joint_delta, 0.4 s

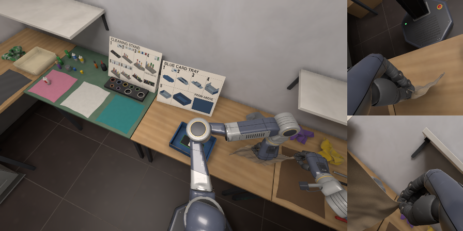R joints 63 92 -72 129 51 -69 59, 480 -157 283, 41 6 -91, 89 20 41, 0, tips 16 48 121, 22 55 125, 5 49 123, -12 49 122, -27 51 109. L joints 17 105 -74 79 112 -103 -94, 453 37 283, 47 7 -88, 83 31 46, 0, tips 12 -44 125, 22 -48 125, 3 -51 127, -13 -47 122, -28 -49 109. Torso joints 500. Base. Camera 61 334 1004, 48 15 -86, 37 -93 5

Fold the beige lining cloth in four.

R507498500563488438561500t501509496i499489496m500499499l500501500 L520482503541530492500501t505477491i497512494m502509495r500500500l500500500 B500500500
